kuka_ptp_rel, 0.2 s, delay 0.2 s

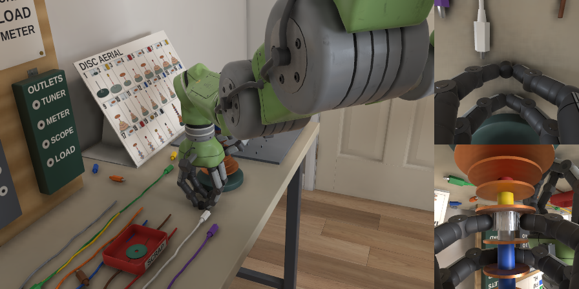R joints 7 5 32 45 85 -87 -154, 598 -50 105, 31 80 -52, -93 36 0, 23, tips 19 -20 131, 18 19 131, -18 10 127, -18 -11 128. L joints -21 17 30 36 30 -99 -102, 542 19 15, 0 0 -100, 89 45 0, 9, tips 19 12 146, 18 -14 146, -18 -6 145, -18 5 145. Torso joints 809. Base. Camera -74 488 520, 69 -57 -44, -65 -76 -4

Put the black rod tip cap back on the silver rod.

R: GRIP(22.6)
L: PTP_REL {A1 -0.03, A2 -1.62, A3 3.08, A4 1.00, A5 1.50, A6 -3.48, A7 2.08}
L: GRIP(0.0)
L: SET_thumb({thumb_x 0.0, thumb_y 1.0, thumb_z 0.8})
L: SET_index({index_x 0.0, index_y -3.3, index_z 1.7})
L: SET_middle({middle_x 0.0, middle_y -2.5, middle_z 1.6})
L: SET_ring({ring_x 0.0, ring_y 2.5, ring_z 1.6})
